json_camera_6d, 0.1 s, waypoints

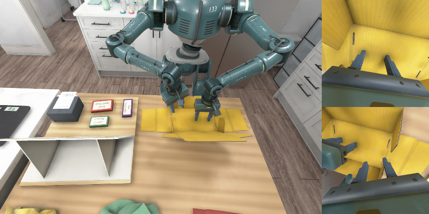R 81 3 740, 19 61 77, -88 46 -14, 42. L 217 60 791, -2 70 71, -100 -3 1, 55. Base. Camera 660, 2 -64 -77
{"right": {"position": [0.081, 0.003, 0.740], "rotation": [0.440, 0.648, -0.622, -0.878, 0.457, -0.144], "gripper": 0.042}, "left": {"position": [0.217, 0.060, 0.791], "rotation": [-0.026, 0.714, -0.700, -1.000, -0.031, 0.006], "gripper": 0.055}, "base": [0.000, 0.000, 0.000]}

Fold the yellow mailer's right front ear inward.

{"right": {"position": [0.070, -0.002, 0.724], "rotation": [0.740, 0.478, -0.473, -0.663, 0.635, -0.397], "gripper": 0.086}, "left": {"position": [0.217, 0.066, 0.803], "rotation": [-0.027, 0.722, -0.691, -0.999, -0.037, 0.000], "gripper": 0.055}, "base": [0.000, 0.000, 0.000]}
